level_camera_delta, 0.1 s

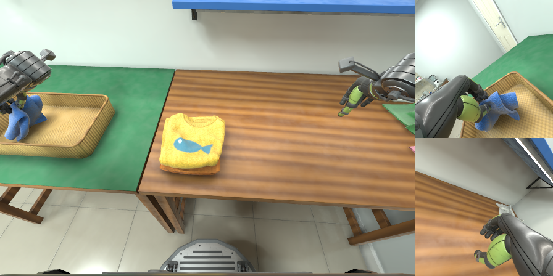R 415 364 408, 0 99 13, 54 -11 84, 35, tips 15 22 124, 21 72 126, 4 72 126, -12 72 122, -28 75 109. L -611 378 434, -38 92 3, 92 38 -4, 4, tips 17 -39 124, 22 -58 127, 4 -58 127, -13 -49 122, -28 -50 109. Base. Head 0 52. Camera 489, 0 78 62, 100 0 0

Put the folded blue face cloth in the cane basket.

R500500500500500500500t500500501i500500500m500500500l500500500 L515505499500500500496t504462478i497526487m501515493r500500500l500500500 B500500500 E501500
